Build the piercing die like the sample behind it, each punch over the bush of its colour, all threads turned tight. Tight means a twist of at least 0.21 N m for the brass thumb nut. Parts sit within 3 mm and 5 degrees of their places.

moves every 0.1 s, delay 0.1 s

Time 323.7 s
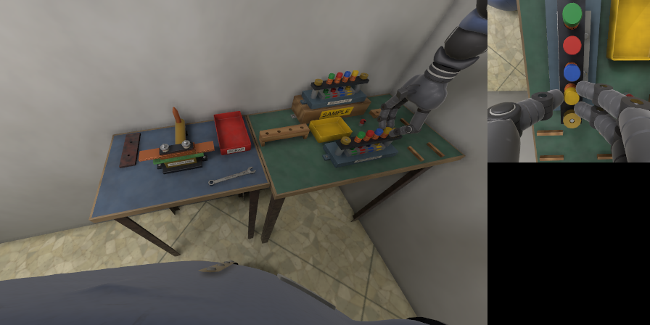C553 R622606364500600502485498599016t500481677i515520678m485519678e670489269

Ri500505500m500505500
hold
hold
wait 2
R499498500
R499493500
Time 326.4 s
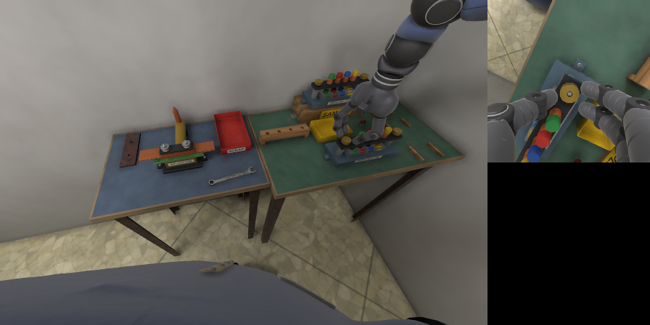C553 R586608357500600500438499578029t500474677i515525678m485525678e658481285

R499506499
hold
R498499499
hold
hold
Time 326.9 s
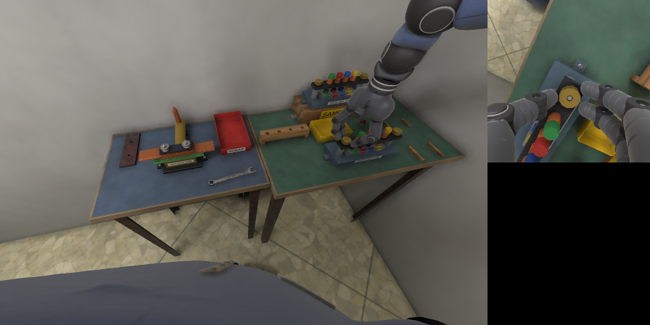C553 R585610357500600500438499578029t500474677i515525678m485525678e658483286

Rt500504500i500496500m500496500
R499499499499500500500t500505500i500495500m500495500
Rt500505500i500495500m500495500
Rt500499500i500495500m500495500
Ri500495500m500499500
Rt500505498i500498499m500497499
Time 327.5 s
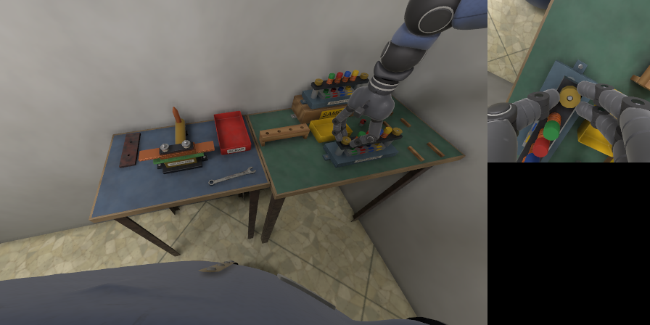C553 R585610357499600499438500578023t500475677i515520679m485521679e658483287

R499499499500501500500t500514495i500493497m500492497
Rt500521492i500488495m500487495
R499498499500503500500t500522491i500486494m500485494
R499498500500505500500m500484494
R498499500500511499500t500520492i500486494e500500501
R498499500500518499500i500486495
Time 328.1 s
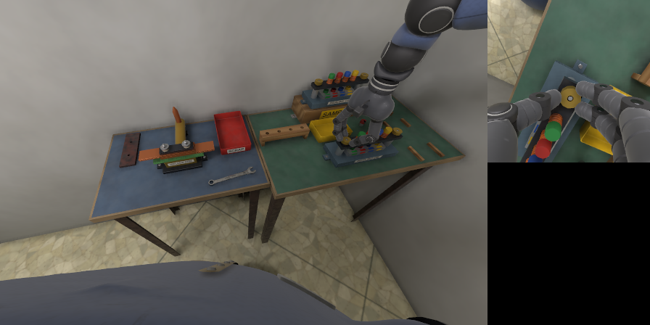C553 R585611357499600499441500581018t500479676i515518677m485520678e658484287

R498498500500525500500
R498499500500531500500e505506499
R499499500501536500500
R499499500501536499500
R499499500500523500500e502505501
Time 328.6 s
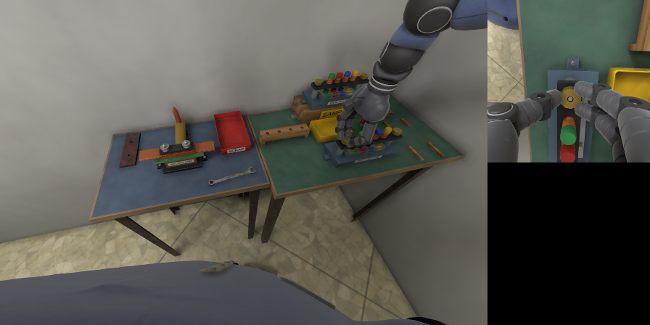C553 R585610357500600499488500599015t500480676i515516677m485519678e659485287

R499499500500509500500
Ri500490496m500484494
R500500500
R500500500500502500500
R500500500500509500500
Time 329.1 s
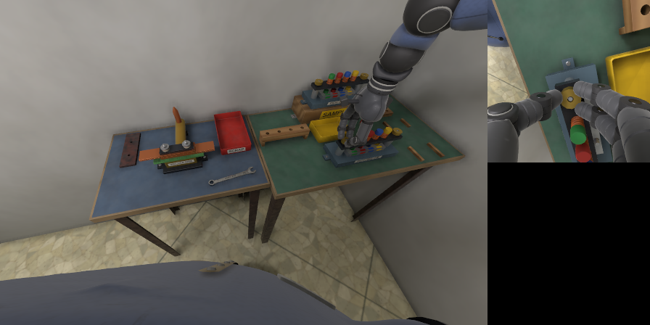C553 R585611357499600499508501600015t500480676i515515677m485520678e659486287

R500500500501514499500
R500500500501511499500
hold
R500500500
hold
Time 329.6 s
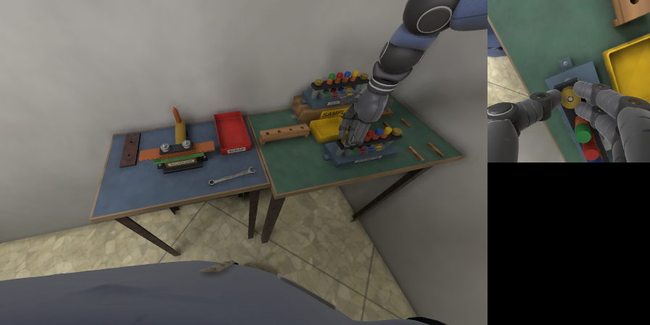C553 R585610357500600500522501598016t500479676i515516677m485520678e660487288

Rt500513495i500493497m500487495
Rt500505498i500498499m500496498
Rt500499500i500501500m500501500
Rt500498500i500502500m500502500
Rt500497500i500504500m500503500
Rt500497500i500505500m500504500
Rt500487500i500517501m500511500
Rt500484500i500521501m500512500
Rt500490500
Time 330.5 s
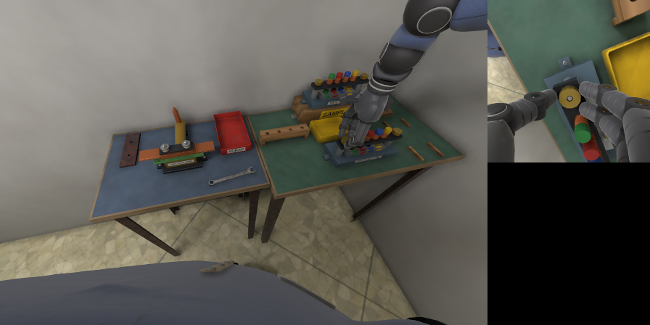C553 R585611357500600500523500597036t500470676i515527677m485528678e660487287

Ri500506500m500505500
Ri500499500
hold
R499497499
R499493499
R498487499
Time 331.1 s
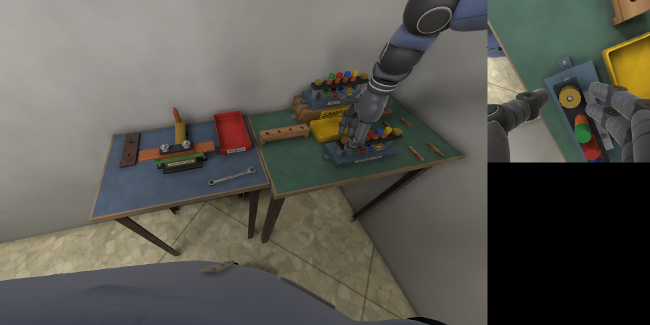C553 R585611357500600500523500597051t500463676i515536678m485535678e660487287

R496477499e498489493
R493468499e495483491
R486462497e493481492
R480460495e490480494
R478463495e489482497
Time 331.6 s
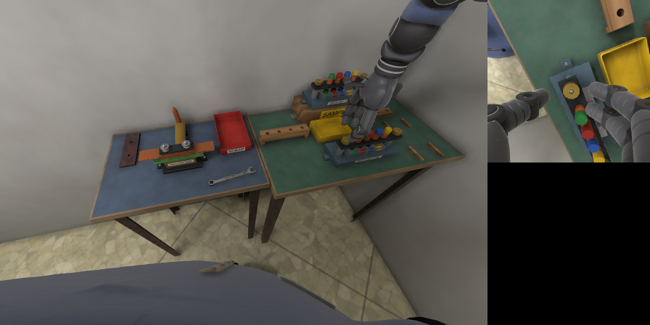C553 R582597357500600500523500597051t500463676i515536678m485535678e657479284

R480470495e490485498
R484480496e493490499
R489489497e497496500
R494494499
hold
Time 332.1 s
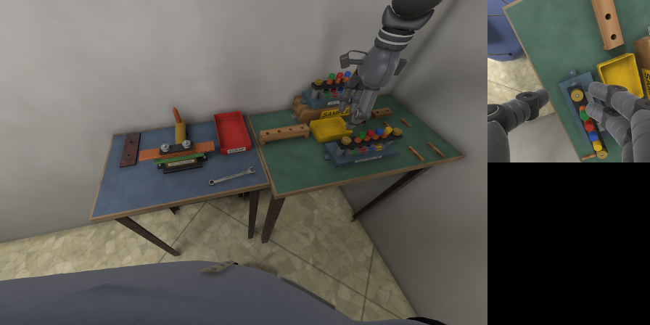C553 R573584354500600500523500597051t500463676i515536678m485535678e652471283

hold
R499499499
hold
hold
hold
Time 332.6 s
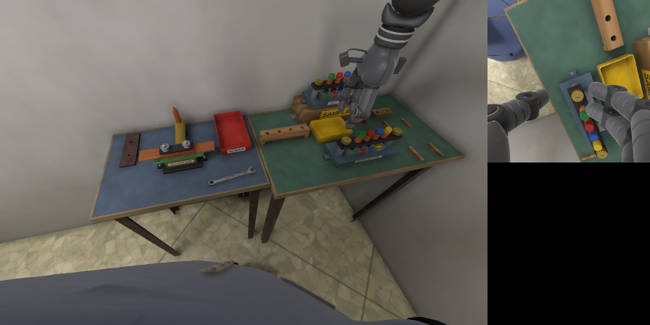C553 R573583354500600500523500597051t500463676i515536678m485535678e651471283

hold
hold
hold
hold
hold
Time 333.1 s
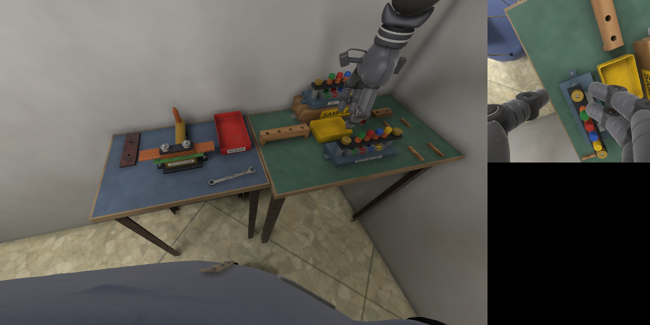C553 R573583354500600500523500597051t500463676i515536678m485535678e651471283

done
